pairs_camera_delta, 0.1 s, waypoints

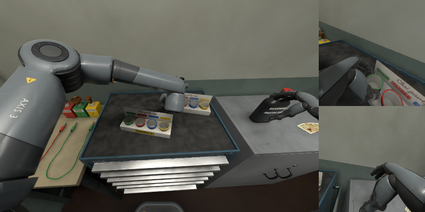R 481 4 443, -18 26 95, 45 -84 31, 88, tips 16 -6 123, 28 99 124, 6 99 125, -17 98 121. L 75 -26 629, 48 18 86, 79 34 -51, 26, tips 16 -18 123, 26 -76 125, 6 -44 67, -13 -42 60. Camera 464, 0 -73 -69

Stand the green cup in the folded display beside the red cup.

R: position x=-1 y=+0 z=+0 rotation rx=+0.1 ry=-0.1 rz=+0.0 grip=+1 thumb thumb_x=+0 thumb_y=+0 thumb_z=+0 index index_x=+0 index_y=+0 index_z=+0 middle middle_x=+0 middle_y=+0 middle_z=+0 ring ring_x=+0 ring_y=+0 ring_z=+0 | L: position x=-4 y=+1 z=-4 grip=+6 thumb thumb_x=+0 thumb_y=+6 thumb_z=+0 index index_x=+0 index_y=-5 index_z=+0 middle middle_x=+0 middle_y=+0 middle_z=+1 ring ring_x=+0 ring_y=+0 ring_z=+1
